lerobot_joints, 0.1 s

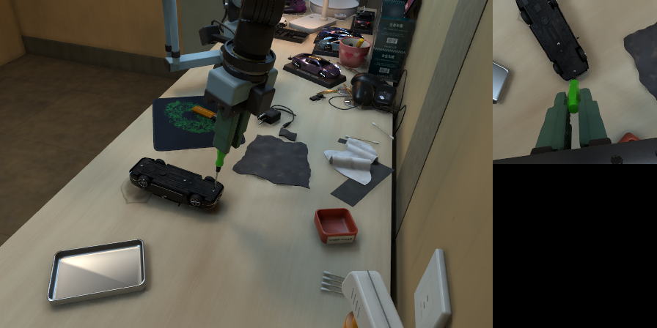R joints 26 46 96 -11 94 -49, 443 -259 147, -15 -14 -98, -39 92 -7, 14. Camera 901 -485 484, -70 40 -60, 47 88 4
{"j1.pos": 25.9, "j2.pos": 45.7, "j3.pos": 96.4, "j4.pos": -10.8, "j5.pos": 94.3, "j6.pos": -48.6, "grip.pos": 15}

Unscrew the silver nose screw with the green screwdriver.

{"j1.pos": 26.1, "j2.pos": 45.9, "j3.pos": 96.2, "j4.pos": -10.6, "j5.pos": 94.1, "j6.pos": -15.1, "grip.pos": 8}
